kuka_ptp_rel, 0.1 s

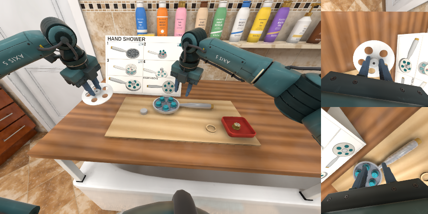R joints 95 8 -78 63 -99 93 76, 583 -8 86, 22 7 -97, -35 -92 -14, 42. L joints 102 64 -81 104 -95 96 115, 487 340 114, 30 7 -95, 93 -25 28, 25. Torso joints 251. Base. Camera 115 14 352, 78 12 -61, 16 -99 0

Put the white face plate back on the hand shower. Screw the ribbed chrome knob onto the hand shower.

R: PTP_REL {A1 -0.41, A2 1.25, A3 0.58, A4 0.73, A5 0.63, A6 0.23, A7 3.40}
L: PTP_REL {A1 -0.20, A2 -2.56, A3 -0.02, A4 -1.13, A5 0.48, A6 0.67, A7 1.46}
L: GRIP(0.0)
